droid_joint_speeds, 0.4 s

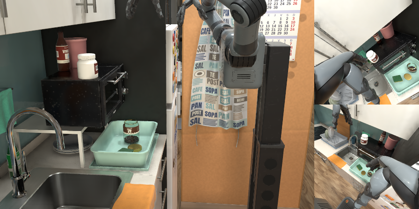R joints 108 86 -31 137 135 -85 91, 269 -32 632, -25 34 -91, 96 22 -18, 96, tips 17 -13 122, 29 106 123, 6 107 125, -18 107 121. L joints -1 124 49 111 116 -85 43, 451 264 663, 0 0 -100, -100 0 0, 96, tips 17 13 122, 29 -106 123, 6 -107 125, -18 -107 121. Torso joints 860. Camera 252 1530 689, 12 -95 -29, -99 -12 -2

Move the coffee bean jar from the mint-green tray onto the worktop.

[-0.23, -0.05, 0.00, 0.04, 0.13, 0.65, -0.05, 0.00, 0.000, 0.000, 0.000, 0.000, 0.000, 0.000, 0.000, 0.000, 0.000, 0.000, 0.000, 0.000, 0.00, 0.00, 0.00, 0.00, 0.00, 0.00, 0.00, 0.00, 0.000, 0.000, 0.000, 0.000, 0.000, 0.000, 0.000, 0.000, 0.000, 0.000, 0.000, 0.000, -0.001]
